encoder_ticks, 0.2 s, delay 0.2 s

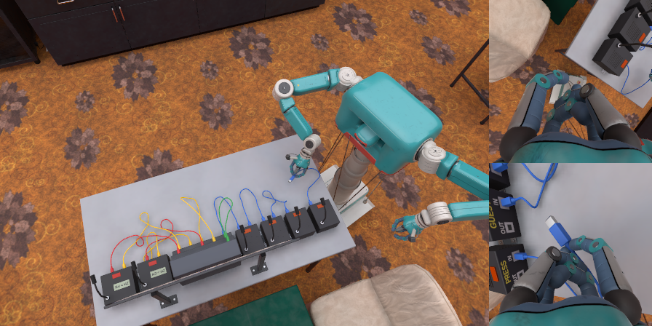R joints 82 44 -94 119 -134 65 88, 449 -97 83, 48 16 -87, -82 -26 -50, 0, tips 0 18 95, 7 0 121, 0 -16 67, -8 0 121. L joints 92 117 -82 129 -72 64 7, 361 411 290, 37 -18 -91, 83 -38 41, 0, tips 0 -18 95, 12 0 123, 0 16 67, -11 0 123. Torso joints 500. Base. Camera 1120 361 1659, -28 -37 -88, -82 58 1
2978,2548,982,3397,527,2788,3044,0,0,18,95,7,0,121,0,-16,67,-8,0,121,3091,3377,1117,3521,1226,2778,2128,0,0,-18,95,12,0,123,0,16,67,-11,0,123,500,0,0,2048

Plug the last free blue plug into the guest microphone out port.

3062,2561,893,3231,792,2447,2476,0,0,23,85,-3,0,115,0,-16,75,0,0,117,3093,3377,1118,3520,1228,2781,2127,0,0,-23,85,12,0,123,0,16,75,-12,0,123,498,0,0,2048
